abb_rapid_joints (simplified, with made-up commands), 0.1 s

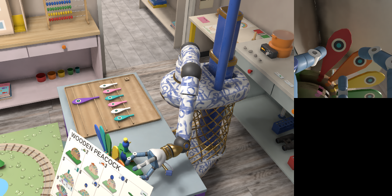R joints -63 70 -3 70 59 -62 -5, 576 552 116, 97 22 -1, 11 -43 90, 60, tips 0 -39 147, 32 18 147, -33 19 147. Torso joints 481. Base. Camera 835 1339 1140, -29 -73 -62, -94 35 2
MoveAbsJ [-63.3,69.8,-3.4,70.0,58.6,-62.3,-5.2], v10, fine, tool0;
g_MoveTo 59.5;
Set_thumb [0.0,-38.7,147.4];
Set_index [31.5,18.4,146.6];
Set_middle [-33.1,18.9,146.6];
Set_torso [480.8];
Set_base [0.0,0.0,0.0];

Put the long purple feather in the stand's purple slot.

MoveAbsJ [-63.6,62.5,-1.6,85.0,54.9,-66.5,11.2], v600, fine, tool0;
g_MoveTo 58.9;
Set_thumb [0.0,-37.7,146.5];
Set_index [32.1,18.3,146.6];
Set_middle [-33.5,19.3,146.7];
Set_base [-0.1,0.0,0.0];
